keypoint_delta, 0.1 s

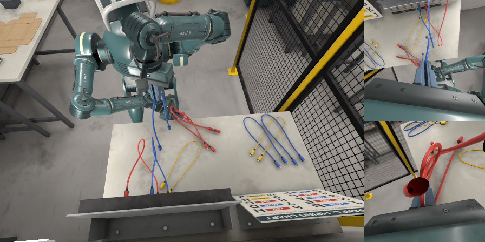R -23 859 519, 81 58 -11, -14 0 -99, 5. L -91 446 346, -1 100 -6, -95 1 30, 5. Base. Camera 887, -2 87 49, 100 2 0

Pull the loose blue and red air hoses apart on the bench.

R500500500499500494501500504 L500500500504500498495500501 B500500500
